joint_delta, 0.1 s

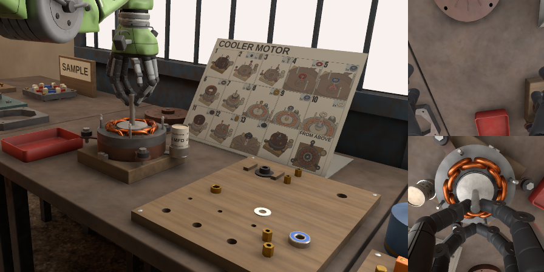R joints -40 -23 77 57 55 -141 -41, 381 55 127, 0 0 -100, -72 70 0, 4, tips 19 -10 146, 18 10 147, -18 5 145, -18 -5 145. L joints 15 -21 80 48 129 136 -149, 472 301 123, 0 0 -100, 11 -99 0, 126, tips 19 87 139, 18 -86 139, -18 -86 139, -18 86 139. Torso joints 726. Base. Camera 40 -710 307, 54 78 -30, 83 -55 6

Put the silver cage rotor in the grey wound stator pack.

R500500496501497503497496t500529482i500457469m500463471r500536471 L500499500501500500500499t500500499i500500500m500500500r500500500 B500500500
